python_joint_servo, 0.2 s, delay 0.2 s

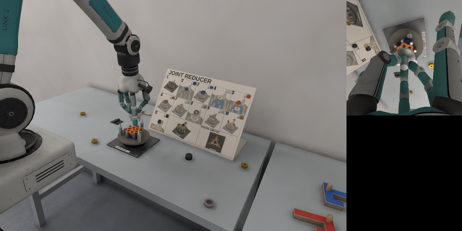R joints 4 9 125 1 38 -116, 504 -29 170, 13 0 -99, -36 93 -5, 13, tips 0 -14 146, 95 -31 143, 9 12 146, -9 12 146, -92 -30 144. Torso joints 664. Base. Camera -175 -571 565, 79 43 -43, 50 -86 5
arm.servo_j([0.069, 0.160, 2.183, 0.009, 0.666, -2.017])
arm.gripper.move(0.013)
arm.move_thumb(0.000, -0.014, 0.146)
arm.move_index(0.095, -0.031, 0.143)
arm.move_middle(0.009, 0.012, 0.146)
arm.move_ring(-0.009, 0.012, 0.146)
arm.move_little(-0.092, -0.030, 0.144)
torso.move(0.664)
base.move(0.000, 0.000, 0.000)

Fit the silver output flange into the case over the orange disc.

arm.servo_j([0.031, 0.352, 2.044, 0.019, 0.748, -2.023])
arm.gripper.move(0.000)
arm.move_thumb(0.000, -0.007, 0.141)
arm.move_index(0.100, -0.033, 0.140)
arm.move_middle(0.005, 0.006, 0.143)
arm.move_ring(-0.005, 0.006, 0.142)
arm.move_little(-0.089, -0.029, 0.145)
